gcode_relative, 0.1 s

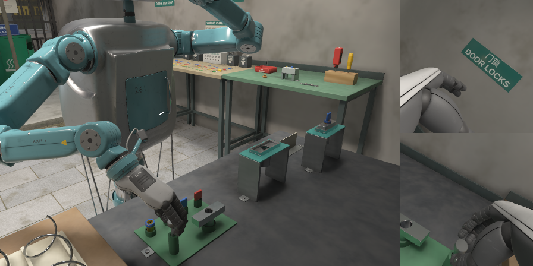R 512 -340 885, 14 29 -95, 98 -20 8, 26, tips 15 26 125, 23 68 126, 6 67 125. L 504 -39 1358, 56 -83 -7, -83 -55 -8, 96, tips 15 12 123, 21 -106 124, 4 -106 125. Camera 824 -695 1269, -52 77 -37, 83 56 -1

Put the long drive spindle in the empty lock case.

T1 G91 G1 X0.0 Y0.0 Z0.0 A0.0 B0.0 C0.0 S18.3
T1 M100 (thumb) 0.1 3.2 0.0
T1 M100 (index) 0.0 -2.6 0.0
T1 M100 (middle) 0.0 -3.4 0.1
